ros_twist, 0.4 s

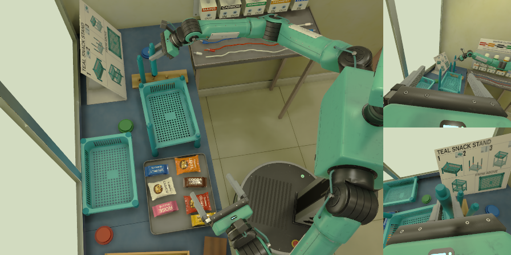R 839 -250 280, 73 31 -61, 39 -92 0, 23. L 476 312 501, 68 -73 -7, -73 -67 -8, 110. Base. Camera 498 582 1433, 8 -42 -90, -97 -24 3

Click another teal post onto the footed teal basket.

right_twist: {linear: {x: 0.117, y: 0.121, z: -0.024}, angular: {x: 0.00, y: 0.00, z: 0.00}}
right_gripper: {position: 0.000}
left_twist: {linear: {x: 0.000, y: 0.002, z: -0.001}, angular: {x: 0.00, y: 0.00, z: 0.00}}
left_gripper: {position: 0.110}
cmd_vel: {linear: {x: 0.000, y: 0.000}, angular: {z: 0.000}}
